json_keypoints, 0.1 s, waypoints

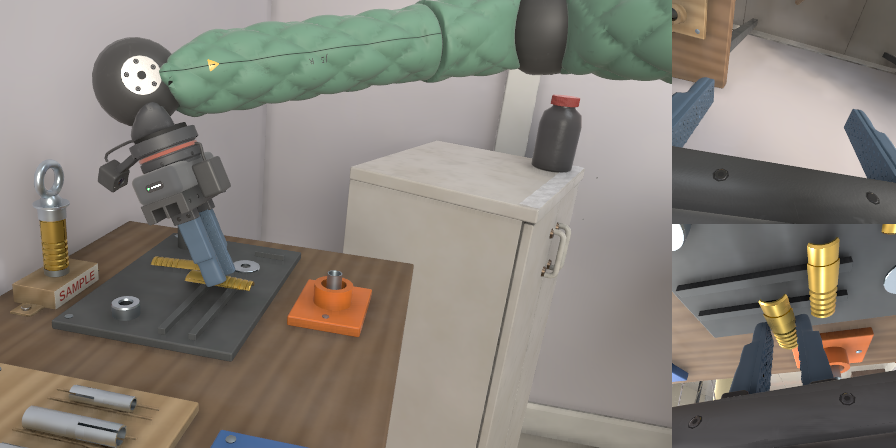R 739 -424 42, -44 6 -90, 1 -100 -7, 21. L 868 190 237, 0 0 -100, 0 100 0, 110. Base. Camera 544 117 302, 12 -94 -33, -98 -16 9
{"right": {"points": [791.5, -430.7, 149.2, 738.9, -403.5, 42.9, 739.1, -444.0, 40.2]}, "left": {"points": [867.8, 189.4, 357.2, 867.5, 254.7, 237.3, 867.5, 124.7, 237.0]}, "base": [0.0, 0.0, 0.000]}

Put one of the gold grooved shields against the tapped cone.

{"right": {"points": [697.5, -494.2, 194.2, 681.0, -436.1, 89.0, 694.0, -466.7, 76.1]}, "left": {"points": [867.1, 189.4, 358.0, 867.0, 254.6, 238.1, 867.0, 124.6, 237.9]}, "base": [0.0, 0.0, 0.001]}
